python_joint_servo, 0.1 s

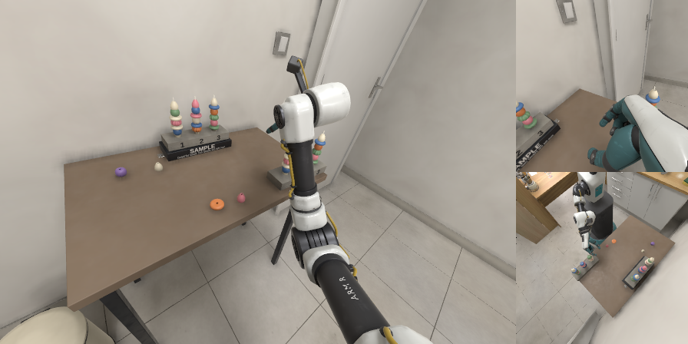R joints 66 29 111 10 -109 77, 618 -403 203, 63 28 -72, 40 -92 0, 24, tips 15 20 125, 15 74 126, 6 44 74, -10 40 66, -21 39 59. Torso joints 138. Base. Head -32 24. Camera 206 -53 431, 64 -49 -60, -51 -85 14
arm.servo_j([1.151, 0.513, 1.942, 0.182, -1.902, 1.341])
arm.gripper.move(0.024)
arm.move_thumb(0.015, 0.020, 0.125)
arm.move_index(0.015, 0.074, 0.126)
arm.move_middle(0.006, 0.044, 0.074)
arm.move_ring(-0.010, 0.040, 0.066)
arm.move_little(-0.021, 0.039, 0.059)
torso.move(0.138)
base.move(0.000, 0.000, 0.000)
head.move(-0.561, 0.414)

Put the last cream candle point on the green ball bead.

arm.servo_j([1.167, 0.343, 1.887, 0.066, -1.860, 1.230])
arm.move_thumb(0.015, 0.020, 0.124)
head.move(-0.563, 0.415)
